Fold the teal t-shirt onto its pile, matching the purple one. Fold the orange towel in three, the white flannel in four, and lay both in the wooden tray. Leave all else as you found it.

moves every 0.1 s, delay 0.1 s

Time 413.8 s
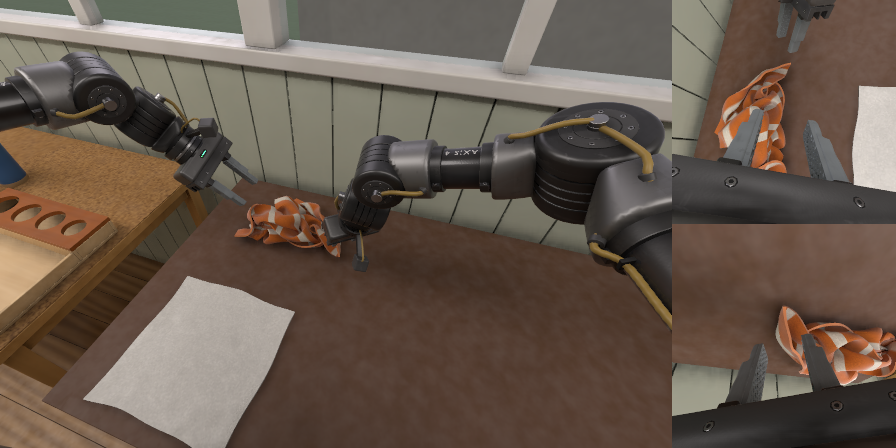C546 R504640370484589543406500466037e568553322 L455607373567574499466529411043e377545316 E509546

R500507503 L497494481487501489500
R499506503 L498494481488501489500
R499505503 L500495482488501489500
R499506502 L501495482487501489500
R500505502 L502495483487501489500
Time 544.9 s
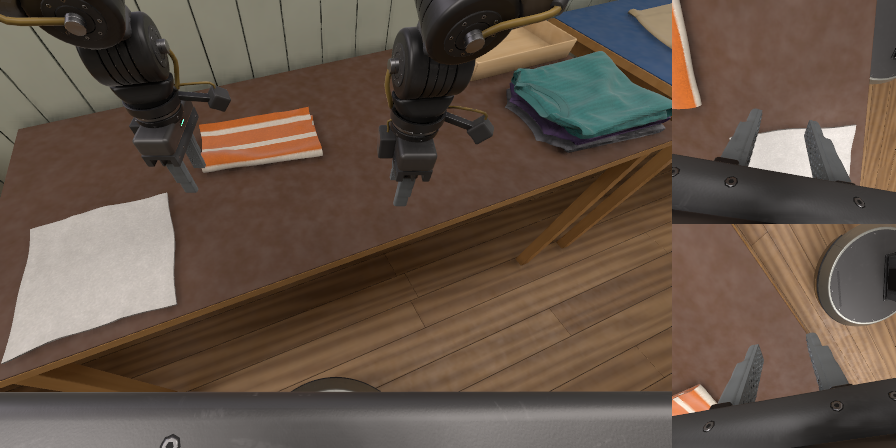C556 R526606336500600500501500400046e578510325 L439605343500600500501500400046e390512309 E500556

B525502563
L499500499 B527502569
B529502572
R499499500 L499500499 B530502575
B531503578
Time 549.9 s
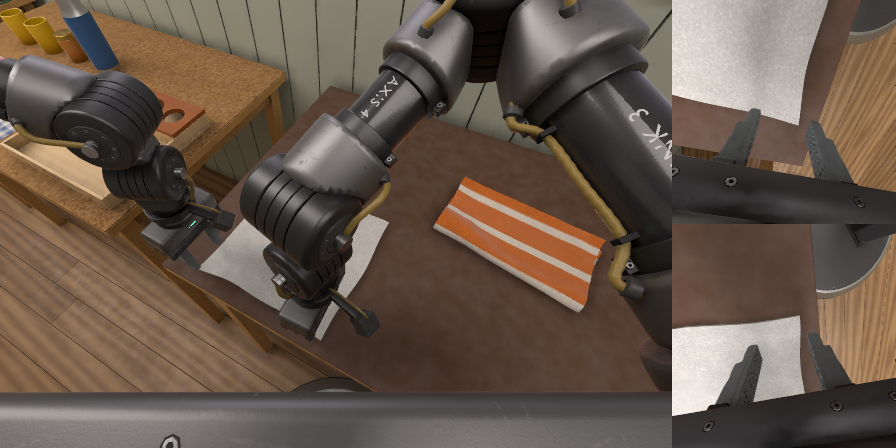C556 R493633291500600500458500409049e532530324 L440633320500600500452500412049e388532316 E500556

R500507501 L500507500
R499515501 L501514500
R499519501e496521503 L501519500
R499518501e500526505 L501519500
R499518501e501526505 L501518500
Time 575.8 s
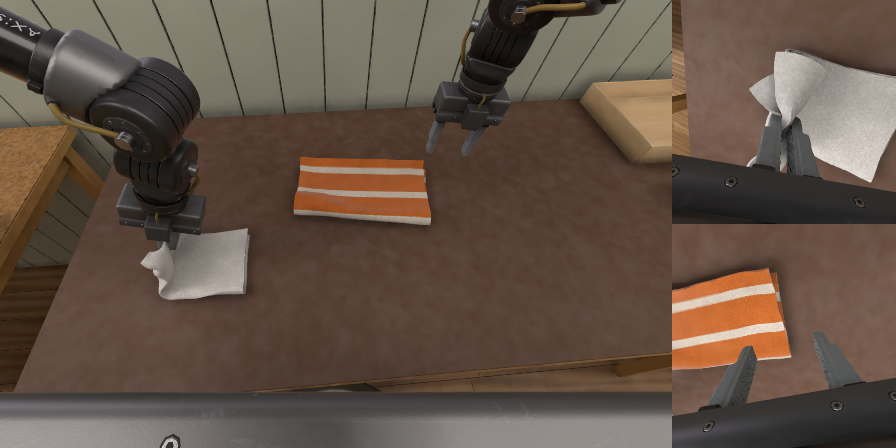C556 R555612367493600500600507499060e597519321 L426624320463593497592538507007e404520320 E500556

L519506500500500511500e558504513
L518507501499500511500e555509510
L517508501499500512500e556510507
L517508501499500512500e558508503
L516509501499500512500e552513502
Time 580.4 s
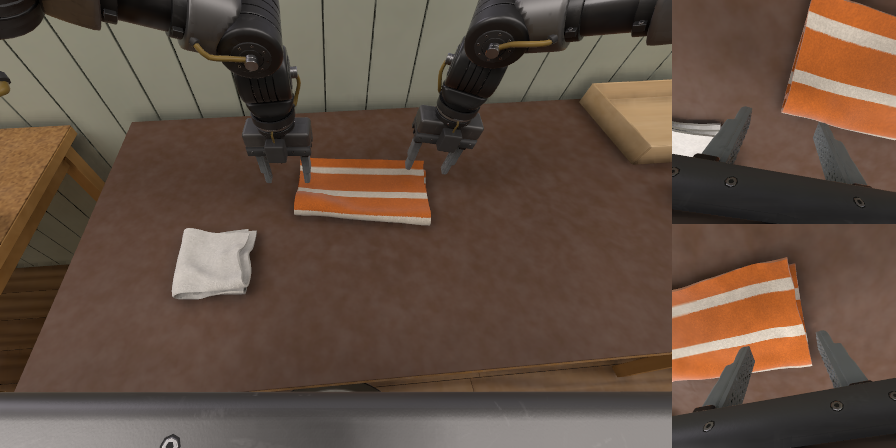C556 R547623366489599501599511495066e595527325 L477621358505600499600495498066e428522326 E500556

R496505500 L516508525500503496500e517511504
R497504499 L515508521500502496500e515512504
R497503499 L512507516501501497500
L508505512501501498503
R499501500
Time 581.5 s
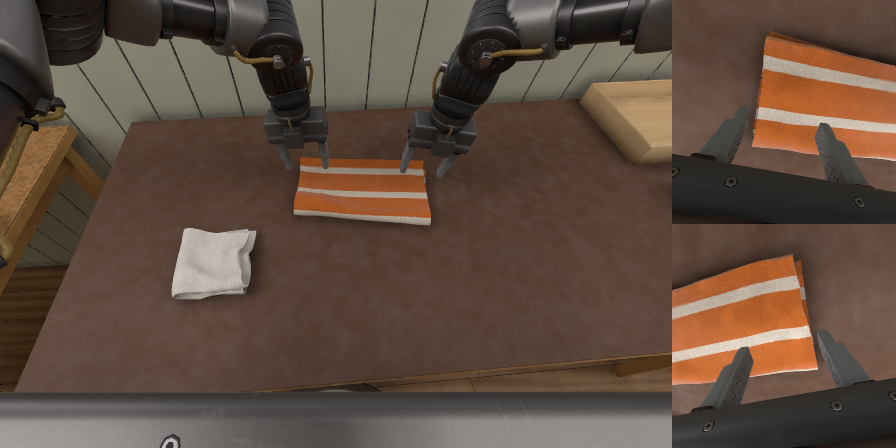C556 R545626366488599501599512494069e594530326 L485626370512599499599488493069e436529329 E500556

R500505500 L500505500
R499511500500501501497 L500511500500500500497
R499518500 L499517500
R500521501 L499521501
R500523500 L499523501
R500523501 L499523500500500499500
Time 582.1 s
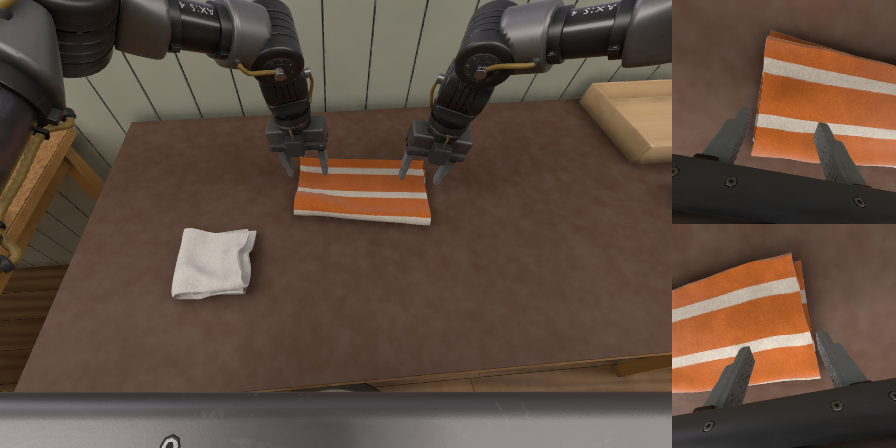C556 R545633366487599501599513493066e594536328 L484633370512599499599488493066e437536330 E500556

R500521500 L499521500
R500518500 L499519500500500500497
R500513500500500500497 L500514501501500500500
R500510500 L500509500
R500505500 L500504500
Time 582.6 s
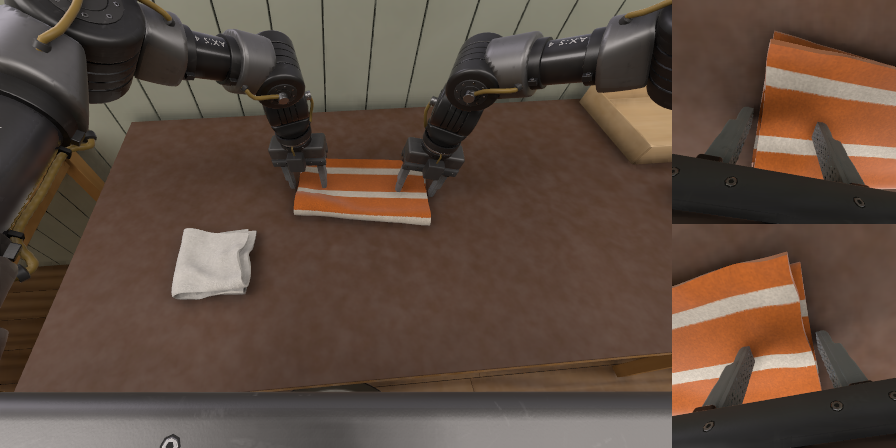C556 R544642366487599500599513493063e592542329 L484642370513599499599487493063e437542331 E500556

hold
hold
R500502500500500500500
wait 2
R499501500500500501494 L501502500500500500494
R498501500500500501490 L502502500499500499489
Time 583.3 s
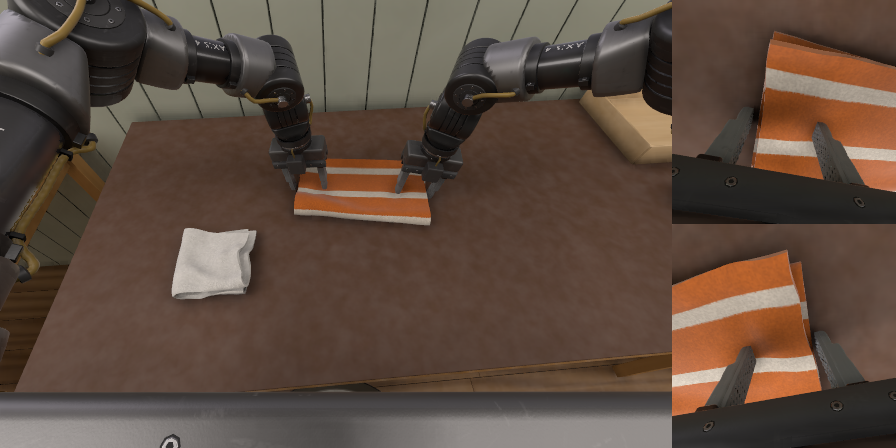C556 R544643366487599501599513493063e593542329 L484643370513599500599487493063e437542331 E500556

R497501500500500501500 L503501499499500498500
R497501500500500501492 L503501499500500498487
R497501500500500502500 L502501500500500498500
R498501500500500502494 L502502500500500498493
R497501500500500502500 L503502500499500498500
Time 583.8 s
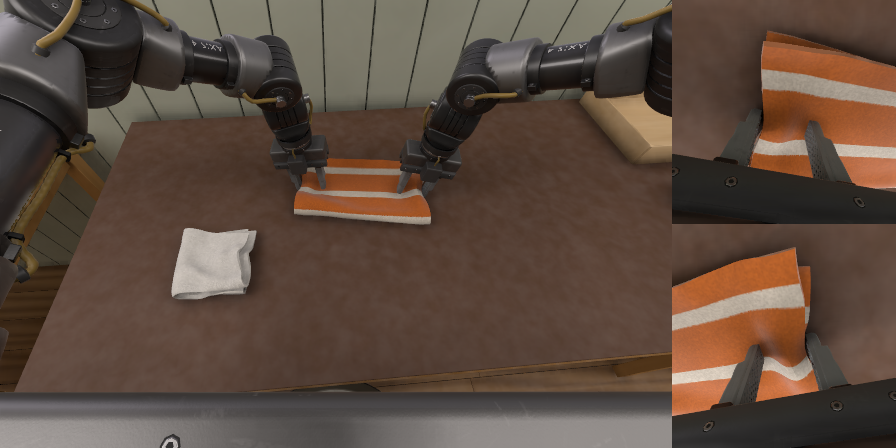C556 R543643366483599501598517493040e594543329 L486643370517598499598483493041e436543331 E500556

R497501500500500502494 L503502499499500498494
R496501500500500503500 L503501499500500497500
R497501500500500504494 L502501499500500497494
R497501500500500504500 L503501500499500496500
R498501500500500505494 L503501500499500496493
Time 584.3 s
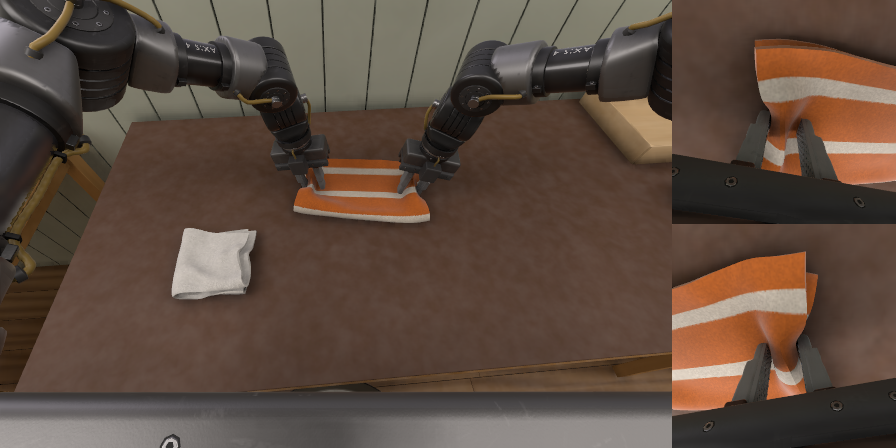C556 R541643366478597502597522493028e597544328 L488643370522597499597478493029e433544331 E500556

R496501500500500506500 L503501500500500495500
R497501500501500506493 L502502500500500495493
R497501500501500504500 L502502500499500495500
R499501500500500502500
hold
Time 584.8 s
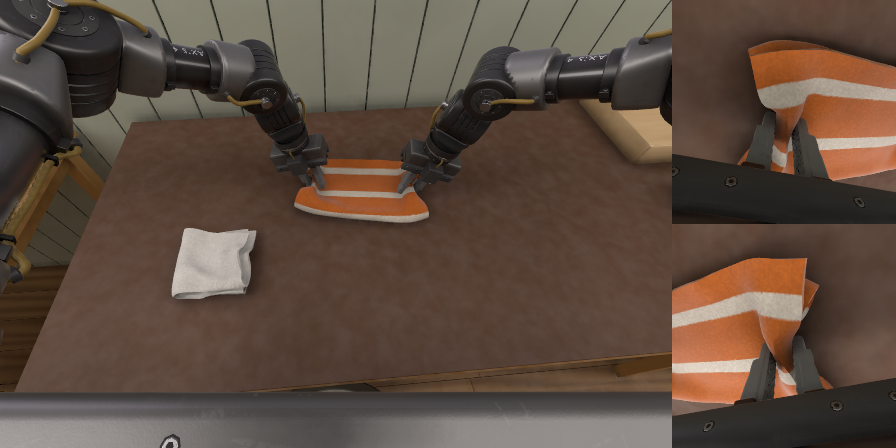C556 R540643367470595503595530494018e601546327 L489643370531595498595469493018e429546331 E500556

hold
R500502500500500500496
R500502500500500500492 L500502500500500500492
hold
hold
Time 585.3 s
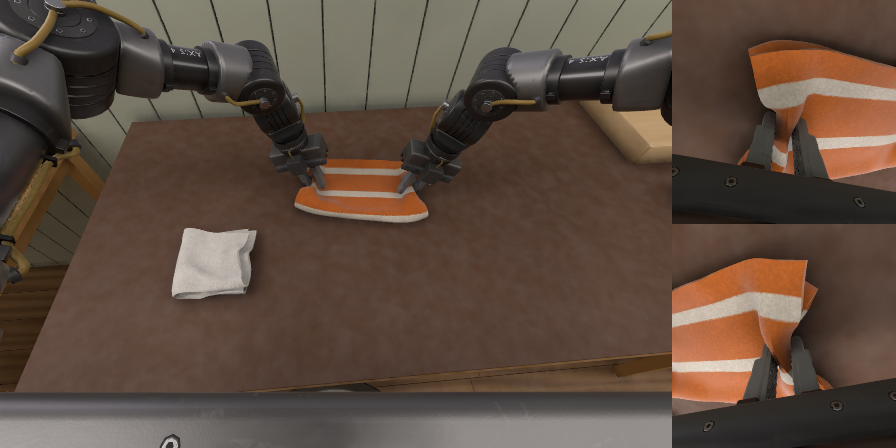C556 R540643367469595503595531494015e601546327 L489642370531595498595469493016e429546331 E500556

R501502500499500500500
R501502500499500500493e497496501 L499503500500500501492
Re497496501
L499504500
hold
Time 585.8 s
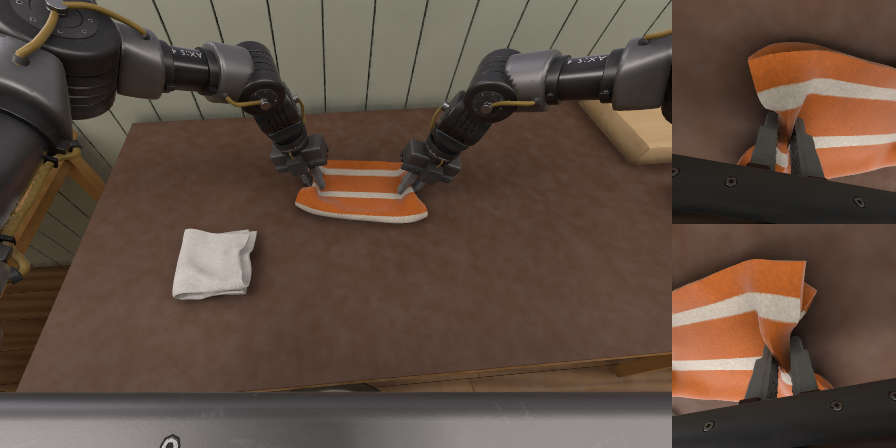C556 R539643367469595502595532494013e600546327 L489643370531595498595469493013e429546332 E500556

R501502501500500500493 L499504500500500500493
hold
hold
hold
R502496500 L499497500
R502488500 L499489500499500500500
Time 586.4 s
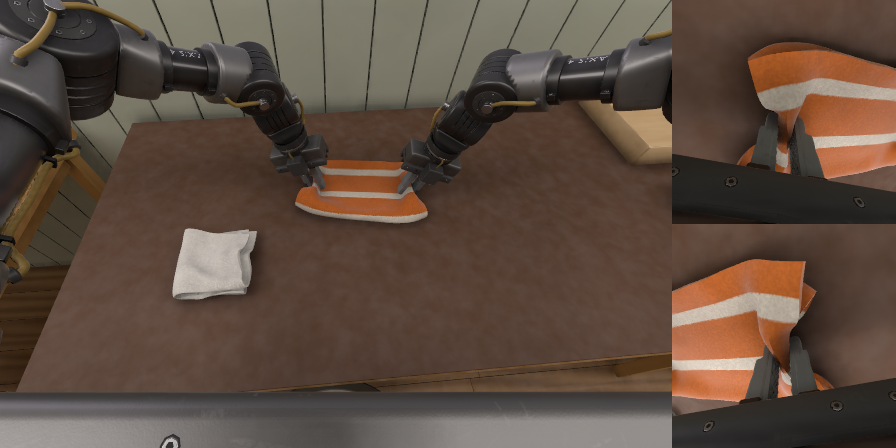C556 R539643367468595502595532494012e601545327 L489643370532595498595468493013e428546331 E500556

R502479500500500501500 L499480500499500499500
R501472500500500502500 L498473500
R501468499 L497468500500499499500
R501467499500500501500 L497468499500499499500
R500468499500499501500 L496468499500499499500
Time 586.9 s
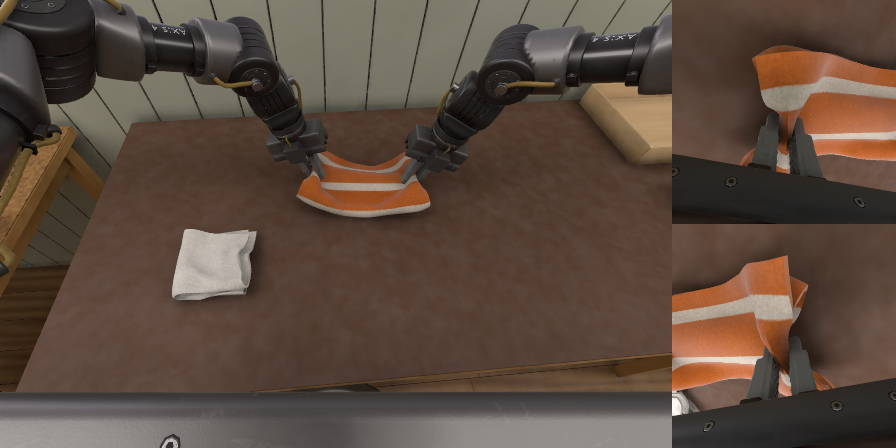C556 R539631366466594503594534494011e604538324 L489631370534594498594466494012e424538330 E500556

R498469499499498501500 L495469498500498499500
R497470497499498501500 L493470496
R495470496500498501500 L491470494500498499500
R493470495500498501500 L490470492499497499500
R492470495500497500500 L489470491
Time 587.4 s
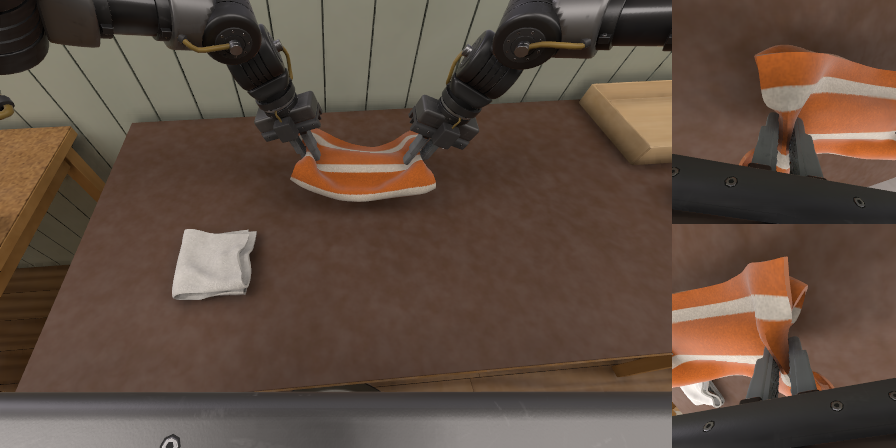C556 R537616365464593501593536497011e605529322 L487616368536593499593464496012e417528326 E500556

R491470494500497500500 L488470490500497500500
R490471494e496480494 L486472489500497500500
R490474493500498501500e495482495 L487474489
R490477494 L487477490499498499500
R493482496500498501500 L489482492
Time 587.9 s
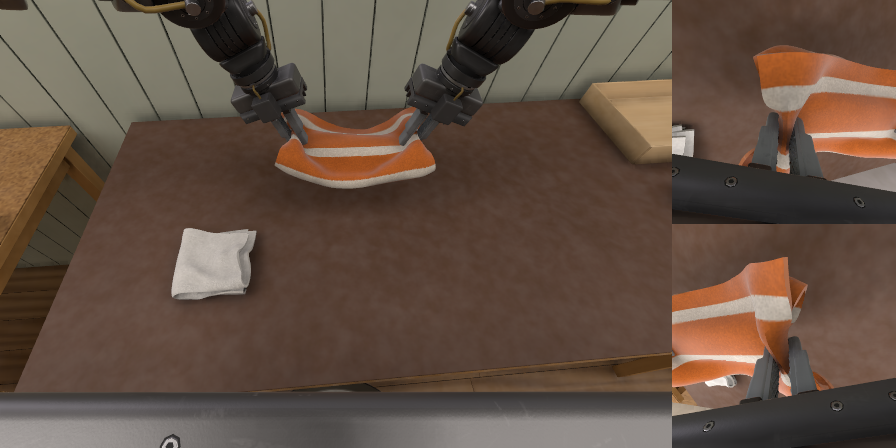C556 R532601362463593500593537500011e603520320 L482601363537593500593463499012e409520321 E500556

R495488497 L492488494
R498493498 L495494497
L498497499500499501500
hold
hold
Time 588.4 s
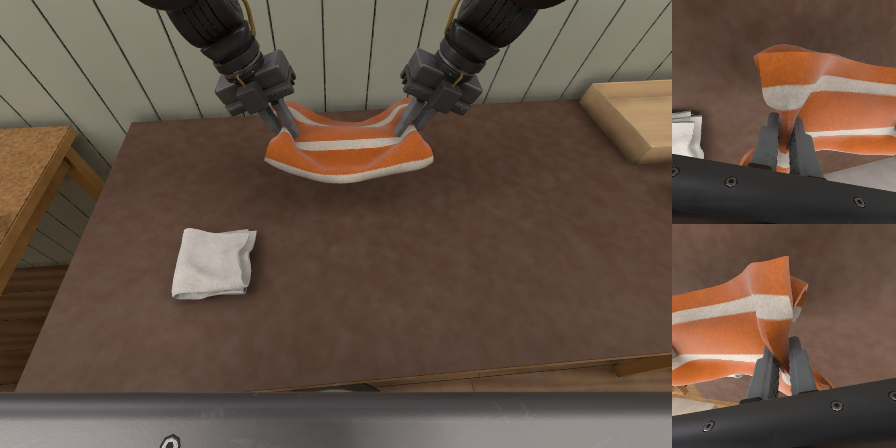C556 R530597361462593500593538501011e602519319 L480597360538593500593462501012e406518320 E500556

L498500500
B500500498
B500500493
B501500486
B501500479
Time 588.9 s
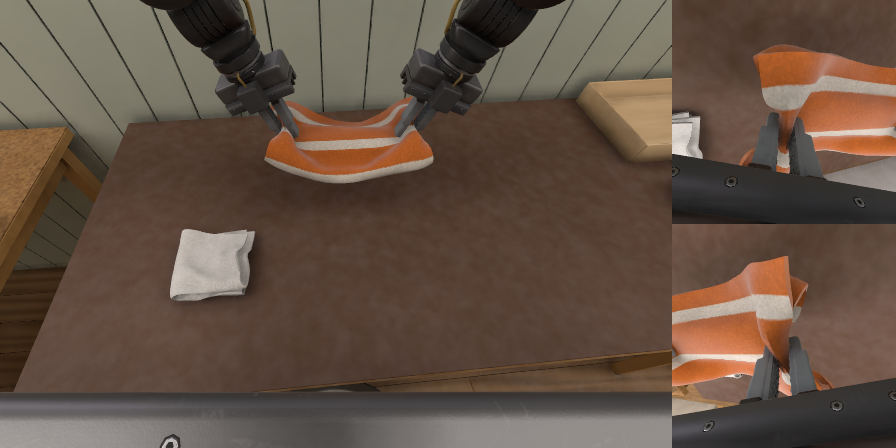C556 R530597361462593500593538501011e602519319 L480597361538593500593462501012e407518320 E500556

R503500500 B501500472
B502500465
L500499499 B503500459
L500500500500500500500 B502500453
R503499500 B502500447
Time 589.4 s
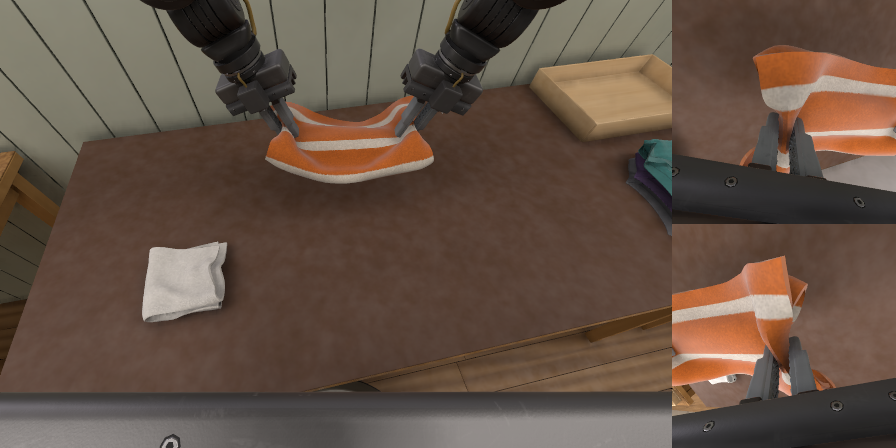C556 R530597361462593500593538502011e602519319 L480597360538593500593462502012e407518320 E500556

R503499499 B503500442
B504500437
B504500432
B503500429
R502499499 L499499499 B504500425
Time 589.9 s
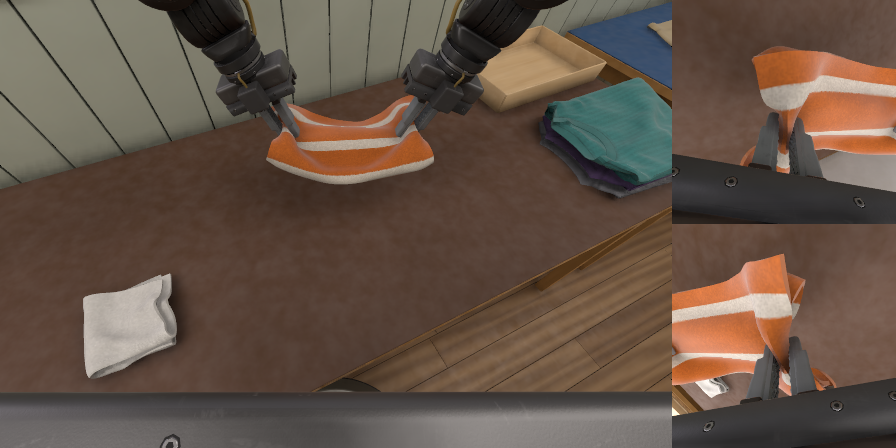C556 R530597361462592499592538502011e603519319 L480597360538592500592462502012e406518319 E500556

B504500423
B504500420
B504500417
B504500417
B504500418
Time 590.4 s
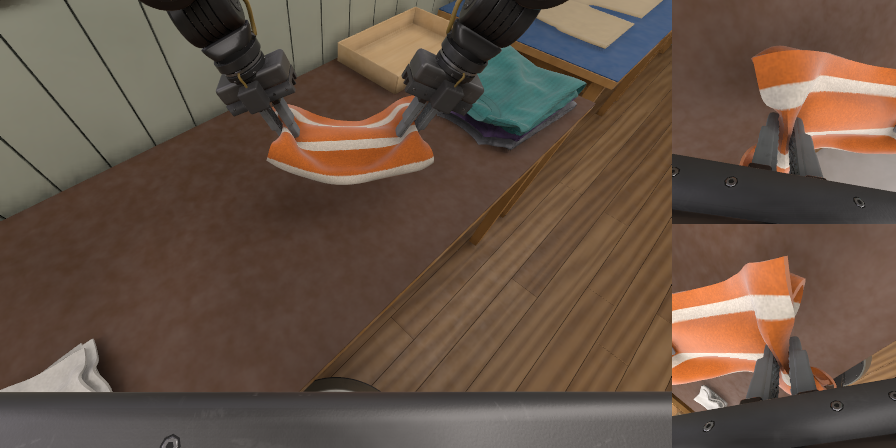C556 R530597361462592499592538502011e603519319 L480597360538592500592462502011e406518319 E500556

R502499499 L499499499 B505500418
B505500417
B504500419
B504500421
B504500425
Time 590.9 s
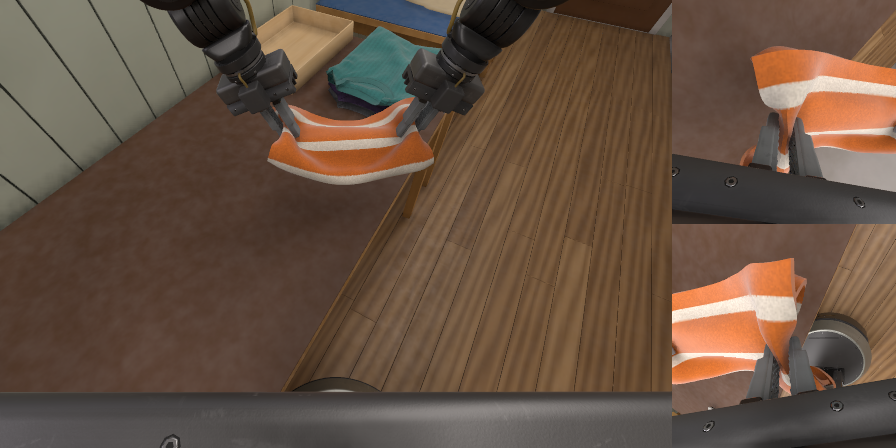C556 R530597361462592499592538502011e603519319 L480597360538592500592462502011e406518320 E500556

B504500427
B504500432
B503500436
L497500500 B503500441
R500499499 B503500446
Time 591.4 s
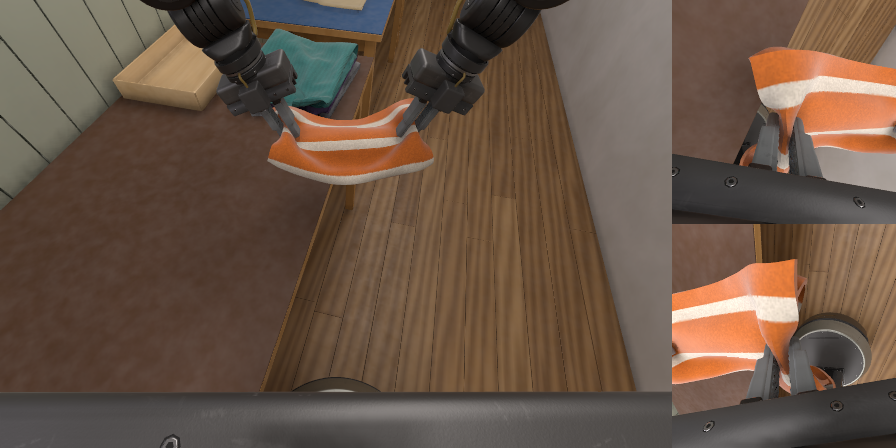C556 R530597361462592499592538502011e603519319 L480597361538592500592462502011e406518320 E500556

B503500453
B502500458
B502500464
L497499499 B502500471
B502500478
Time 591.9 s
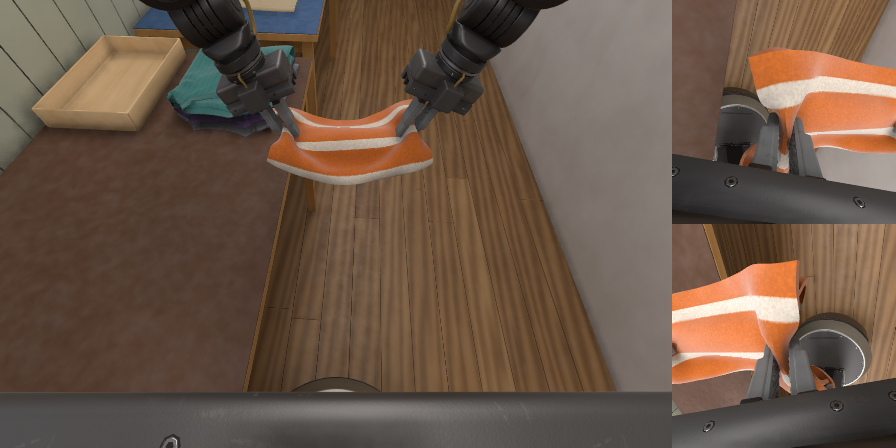C556 R530597361462592500592538502011e602519319 L480597361538592501592462502011e406518320 E500556

R500500500 B501500486
R499500500 B500500492
B501500498
L497499499 B506500500
B513500501
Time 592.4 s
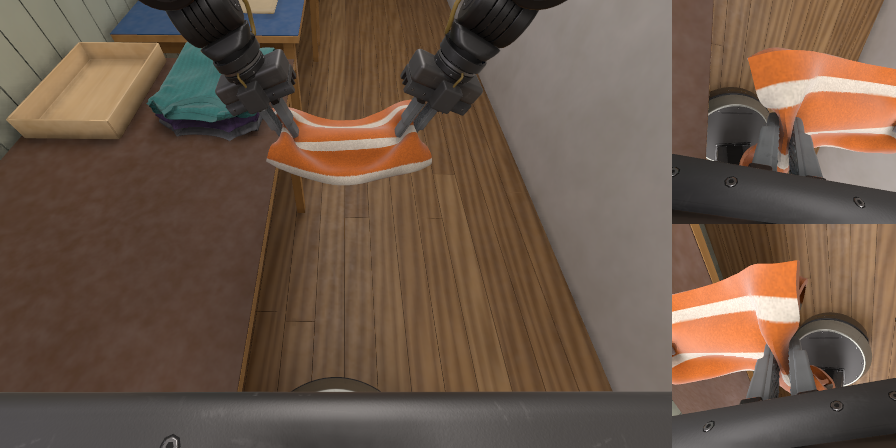C556 R530597361462592500592538502011e602519320 L480597361538592501592462501011e406518320 E500556

B519500500
B525500499
B532500499
B538500499
B543500499
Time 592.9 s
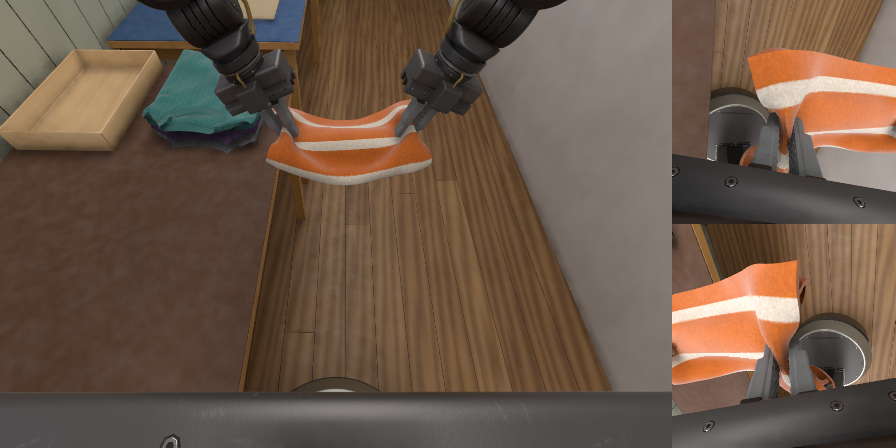C556 R530597361462592500592538502011e602519320 L480597361538592501592462501011e406518320 E500556

B548500499
B552500500
B557500500
B560500500
B564500500
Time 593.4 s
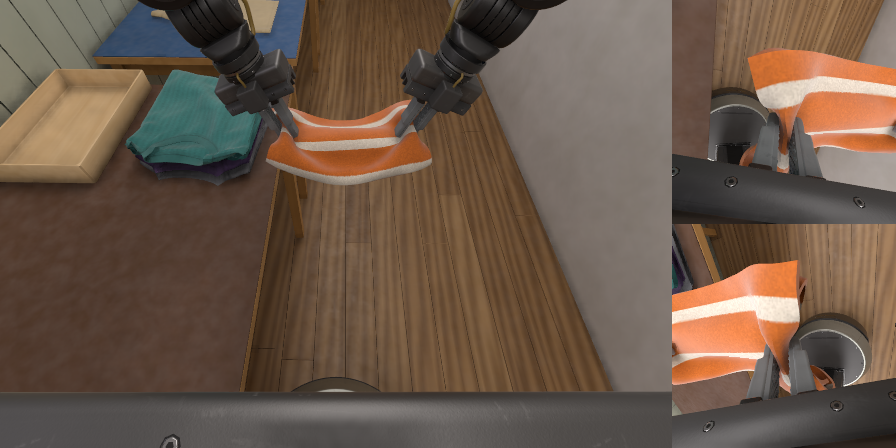C556 R530597361462592500592538502011e602519320 L480597361538592501592462502011e406518320 E500556

B566500500
B568500500
B570500500
B570500500
B572500500
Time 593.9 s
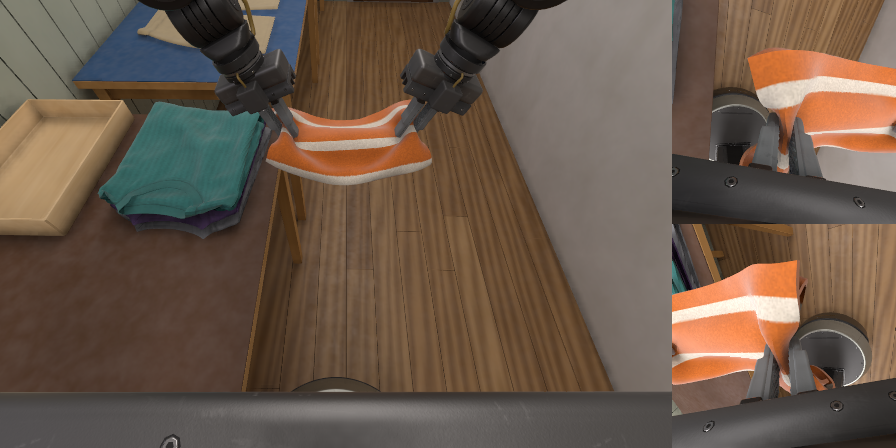C556 R530597361462592500592538502011e602519319 L480597361538592501592462502011e406518320 E500556

B570500500
B569500500
B567500500
B565500500
B562500500
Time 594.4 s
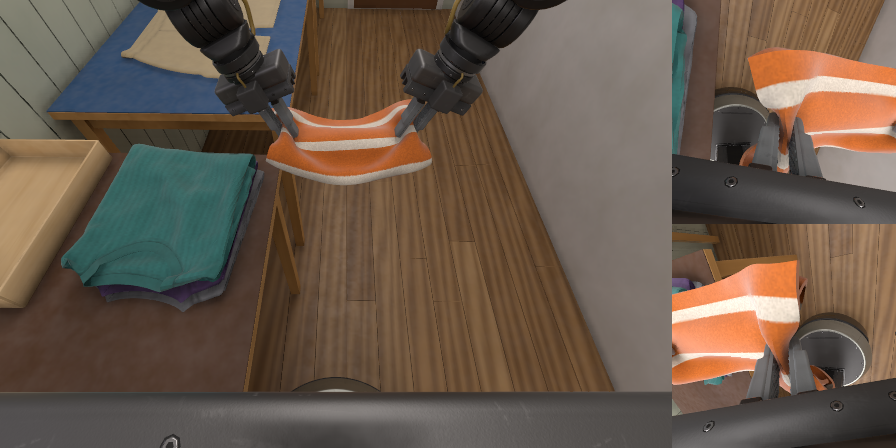C556 R530597361462592499592538502011e602519319 L480597360538592500592462502011e406518319 E500556

B559500500
B555500500
B550500500
B546500500
B541500500
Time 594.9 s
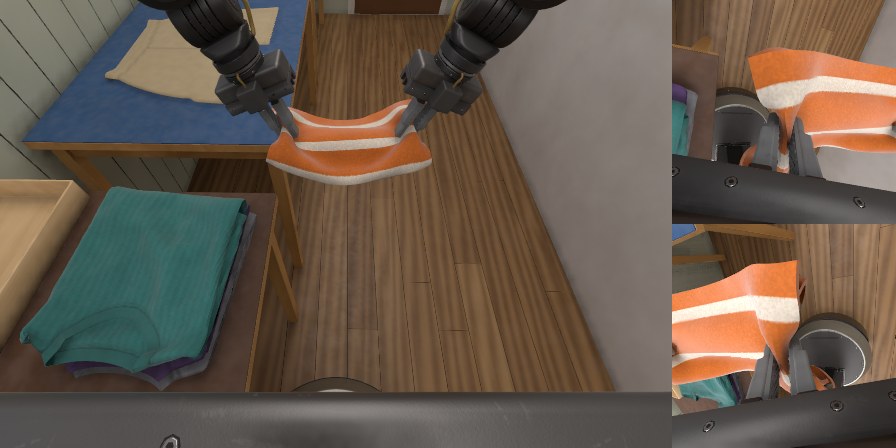C556 R530597361462592499592538502011e602519316 L480597360538592500592462502011e406518317 E500556

B535500500
B529500500
B523500500
B516500500
B509500501
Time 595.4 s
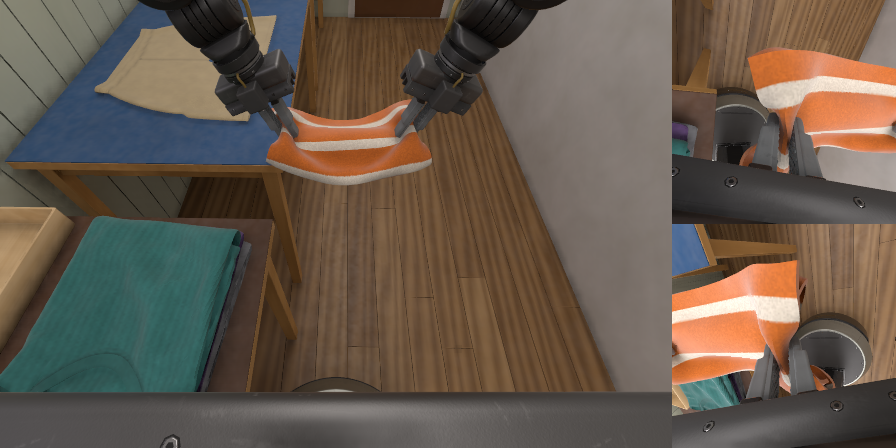C556 R530597361462592499592538502011e602519319 L480597360538592500592462502011e406518319 E500556

B504500501
B501500505
B502500512
R501499500 B503500521
B505500528
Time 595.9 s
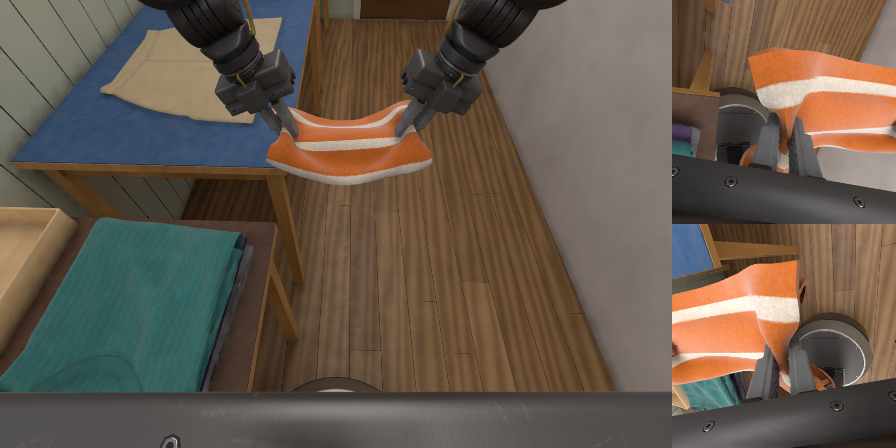C556 R529597361462592500592538502011e602519320 L480597361538593501593462501011e406518320 E500556

R499500501 B506500534
L496500500 B507500541
B508500548
B510500554
R500499500 B511501558
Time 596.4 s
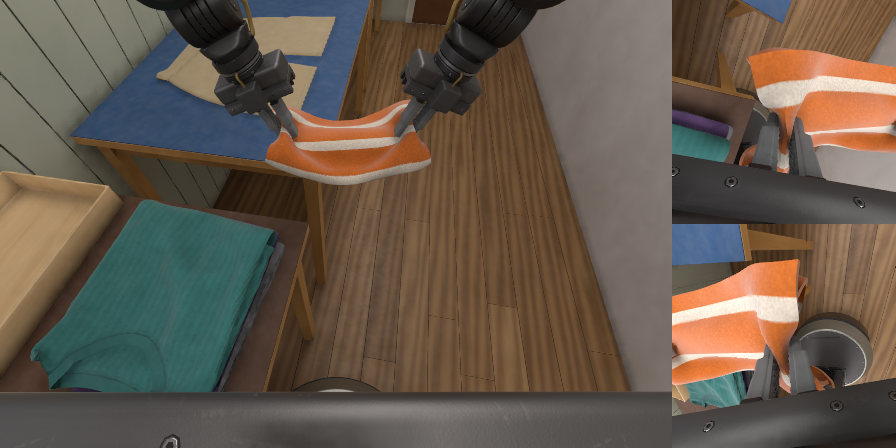C556 R529597361462592500592538501011e602519320 L479597361538592501592462500011e406518320 E500556

R500499500500499499500 L497500500 B512501565
B513501569
B513501573
B514501577
B514501578
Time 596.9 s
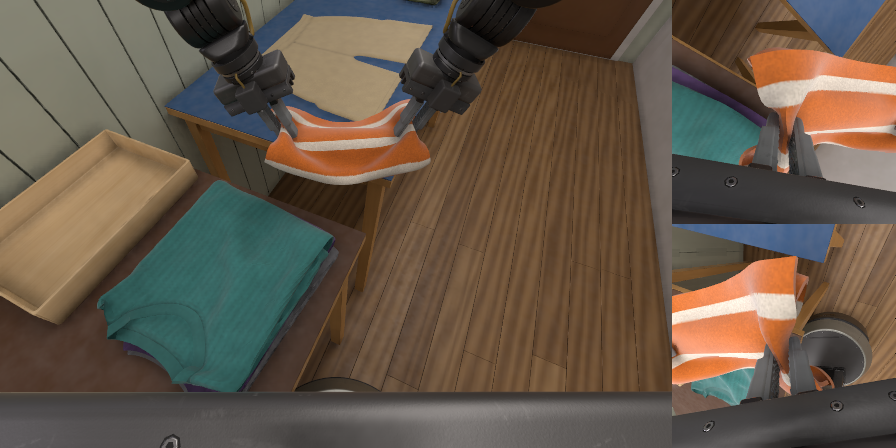C556 R529597361462593499593538502011e601519319 L479597360538592500592462500011e405518319 E500556

B515501579
B515501581
B515501583
B515501582
R500499499 B515501580
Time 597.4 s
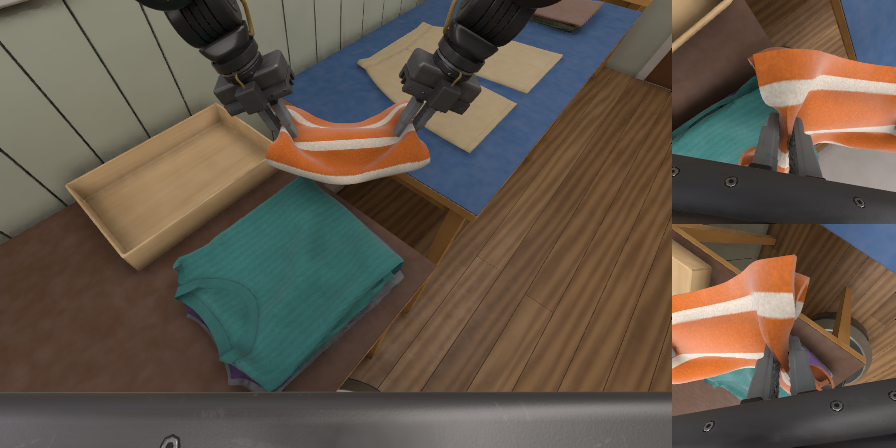C556 R529597361462593499593538502011e602519319 L479597360538592500592462500011e406518319 E500556

B515501580
B514501576
B513501575
B512501569
B512501565
